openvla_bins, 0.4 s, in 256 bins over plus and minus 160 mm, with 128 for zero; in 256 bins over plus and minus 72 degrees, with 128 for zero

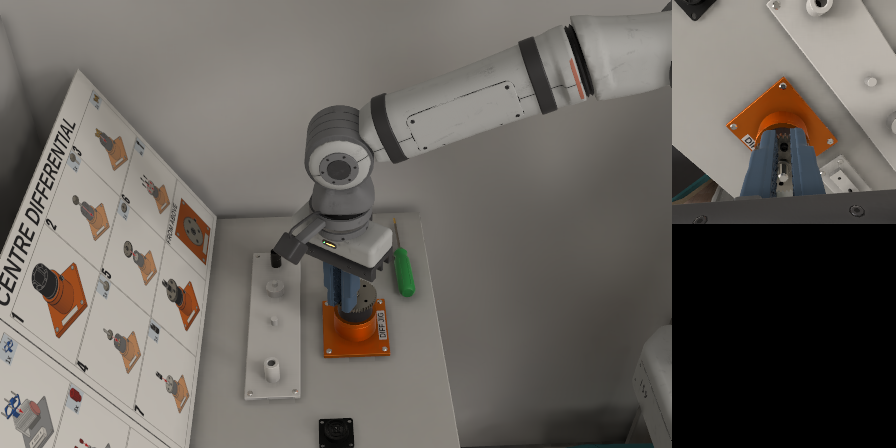R 7 90 991, 2 76 65, -84 -35 42, 10. Base. Camera 794, -2 -76 -65

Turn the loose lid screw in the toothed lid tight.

131 128 127 127 74 81 0 128 128 128
